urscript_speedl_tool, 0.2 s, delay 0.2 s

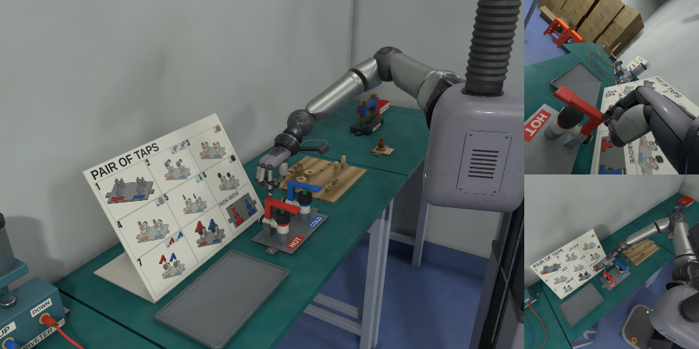R 5 518 972, -16 94 -30, -66 -33 -68, 0, tips 18 37 68, 15 39 104, 5 37 62, -8 34 56. Base. Camera 639, -1 43 90, 100 3 0

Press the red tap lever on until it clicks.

speedl(in_tool([0.001, -0.006, 0.016, 0.00, 0.00, 0.00]), a=5)
rq_move(255)
set_thumb([0.000, 0.000, 0.000])
set_index([0.000, 0.000, 0.000])
set_middle([0.000, 0.000, 0.000])
set_ring([0.000, 0.000, 0.000])
set_base([0.000, 0.000, 0.00])
